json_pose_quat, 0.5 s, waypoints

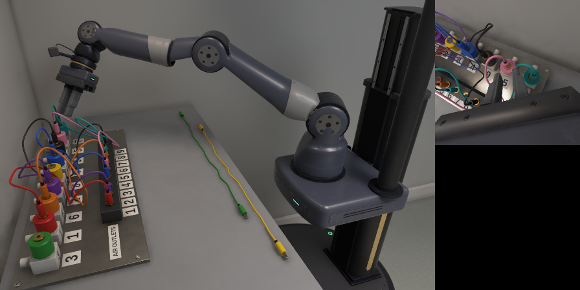R 756 -218 125, 47 37 -80, 64 -77 2, 21. Base. Camera 625 751 498, -27 -84 -48, -95 31 0
{"arm": {"position": [0.756, -0.218, 0.125], "rotation": [0.098, -0.891, -0.326, -0.301], "gripper": 0.021}, "base": [0.000, 0.000, 0.000]}

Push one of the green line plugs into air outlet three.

{"arm": {"position": [0.657, -0.262, 0.196], "rotation": [0.008, -0.887, -0.427, -0.177]}}
